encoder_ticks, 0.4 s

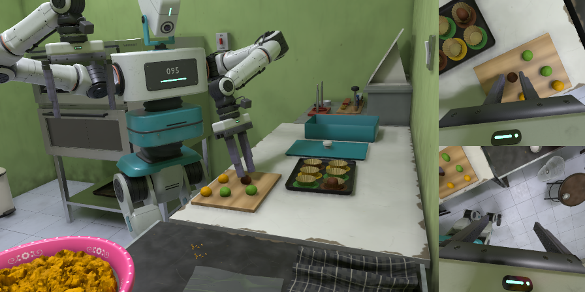R joints 133 70 -99 107 -66 115 -139, 358 -362 293, 0 0 -100, 0 -100 0, 128. L joints 106 13 -114 99 -95 71 -79, 487 42 54, 28 8 -96, 26 -97 0, 41. Torso joints 329. Base. Camera 1327 -592 438, -81 52 -28, 56 83 -7
3563,2841,917,3261,1303,3358,469,128,3253,2199,749,3175,970,2850,1154,41,329,0,0,2048

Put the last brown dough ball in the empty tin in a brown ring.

3563,2841,917,3261,1303,3358,469,128,3238,2195,739,3171,952,2839,1162,41,329,0,0,2048
